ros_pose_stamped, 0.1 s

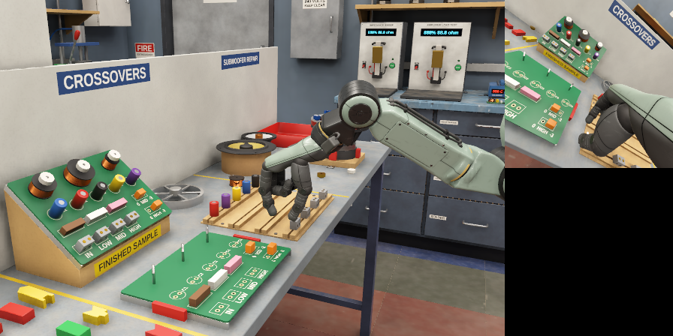R 376 391 928, 5 3 -100, 90 44 6, 13, tips 19 34 148, 21 78 150, 8 53 86, -13 49 78. Base. Camera -332 948 1279, 79 -54 -28, -56 -83 0
pose: {position: {x: 0.3759, y: 0.3906, z: 0.9276}, orientation: {x: 0.528, y: 0.849, z: 0.026, w: 0.013}}
gripper: {position: 0.0125}
thumb: {thumb_x: 0.0195, thumb_y: 0.0341, thumb_z: 0.1482}
index: {index_x: 0.0207, index_y: 0.0785, index_z: 0.1496}
middle: {middle_x: 0.0082, middle_y: 0.0530, middle_z: 0.0864}
ring: {ring_x: -0.0133, ring_y: 0.0492, ring_z: 0.0776}
base: {forward: 0.0000, left: 0.0000, turn_left: 0.000}

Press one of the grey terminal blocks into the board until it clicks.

pose: {position: {x: 0.3808, y: 0.3497, z: 0.9245}, orientation: {x: 0.527, y: 0.849, z: 0.023, w: 0.016}}
gripper: {position: 0.0130}
thumb: {thumb_x: 0.0193, thumb_y: 0.0335, thumb_z: 0.1482}
index: {index_x: 0.0202, index_y: 0.0776, index_z: 0.1494}
middle: {middle_x: 0.0082, middle_y: 0.0527, middle_z: 0.0882}
ring: {ring_x: -0.0133, ring_y: 0.0491, ring_z: 0.0794}
